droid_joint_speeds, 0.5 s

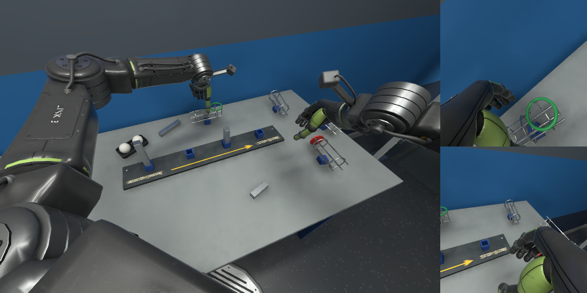R joints 95 38 -88 110 -117 61 -93, 519 -28 1051, 0 43 -90, 100 1 1, 50, tips 15 14 124, 21 80 126, 4 79 125, -12 80 121, -28 82 109. L joints 98 44 -108 77 62 -66 79, 638 337 959, 2 -3 -100, -81 -59 0, 79, tips 15 0 124, 21 -94 125, 4 -94 125, -13 -94 122, -28 -95 107. Torso joints 421. Base. Camera 95 33 1388, 60 27 -75, 40 -91 0

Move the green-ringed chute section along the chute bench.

[0.00, 0.00, 0.00, 0.00, 0.00, 0.00, 0.00, 0.47, 0.000, 0.000, 0.000, 0.000, 0.000, 0.000, 0.000, 0.000, 0.000, 0.000, 0.000, 0.000, 0.000, 0.000, 0.000, -0.05, -0.01, 0.00, -0.01, -0.04, 0.03, 0.03, 0.27, 0.000, -0.010, 0.000, 0.000, 0.008, 0.001, 0.000, 0.011, 0.000, 0.000, 0.010, 0.000, 0.000, 0.008, 0.003, 0.000, 0.000, 0.000, 0.000]
